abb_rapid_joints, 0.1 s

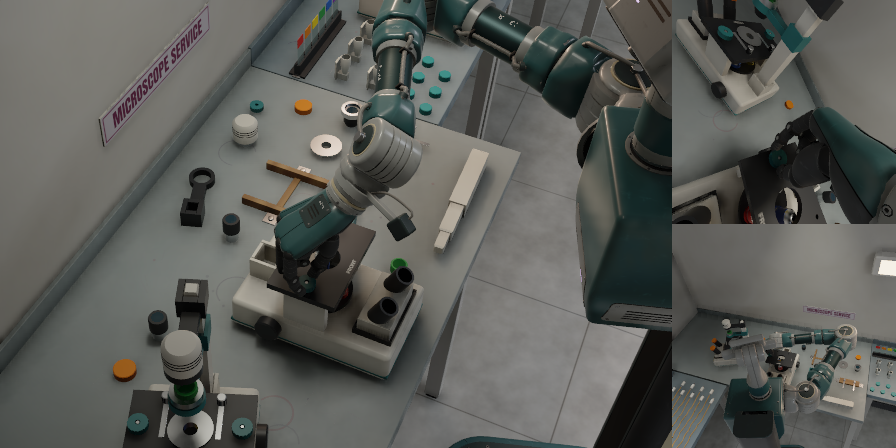R joints 94 38 -97 127 54 -70 70, 457 17 152, 1 -1 -100, 89 45 1, 3, tips 5 33 125, 27 57 126, 6 45 69, -10 42 62, -22 41 56. Torso joints 640. Base. Camera 385 862 1186, 3 -68 -73, -99 -9 5
MoveAbsJ [94.4,37.9,-97.2,127.2,54.3,-69.6,70.4], vmax, fine, tool0;
g_MoveTo 2.9;
Set_thumb [5.3,33.2,124.7];
Set_index [26.7,57.5,125.8];
Set_middle [6.5,44.7,69.1];
Set_ring [-9.8,41.6,62.0];
Set_little [-22.0,40.7,55.7];
Set_torso [639.9];
Set_base [0.0,0.0,0.0];

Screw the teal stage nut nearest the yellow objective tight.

g_MoveTo 0.0;
Set_thumb [19.5,46.8,120.5];
Set_index [21.8,42.6,120.0];
Set_middle [6.5,44.7,68.4];
Set_ring [-9.8,41.6,61.7];
Set_little [-21.8,40.7,55.2];
Set_base [0.0,-0.1,0.0];
